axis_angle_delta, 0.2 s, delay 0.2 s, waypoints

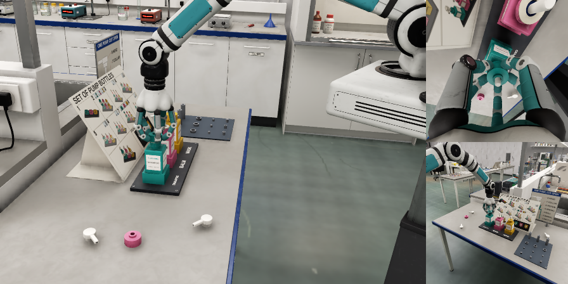R 638 302 152, 0 2 -100, -100 -2 -1, 35, tips 0 -25 146, 25 -9 146, 17 20 146, -13 21 145, -24 -6 145. Base. Camera -166 1035 633, 56 -71 -42, -77 -63 4

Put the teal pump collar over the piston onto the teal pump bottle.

position: -0.1 -0.1 -0.7; rotation: -0.02 0.01 -1.00 24.9; gripper: 2.0; thumb: 0.0 1.1 -0.6; index: -1.6 0.6 -0.8; middle: -1.2 -1.4 -0.9; ring: 0.8 -1.4 -0.7; little: 1.7 0.4 -0.8
base: 0.0 0.0 0.0
